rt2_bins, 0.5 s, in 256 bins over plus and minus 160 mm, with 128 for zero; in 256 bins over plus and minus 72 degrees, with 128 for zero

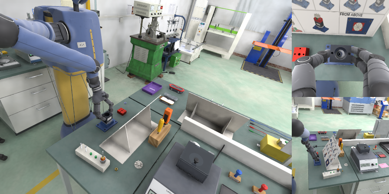R 633 -234 89, 49 0 -87, 1 -100 0, 52, tips 0 -37 176, 15 37 178, -15 37 178. Base. Camera 1223 -785 826, -40 72 -57, 80 57 15

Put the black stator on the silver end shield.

0 128 129 122 128 127 128 194 128 128 128 128 128 128 128 128 128 128 128 128
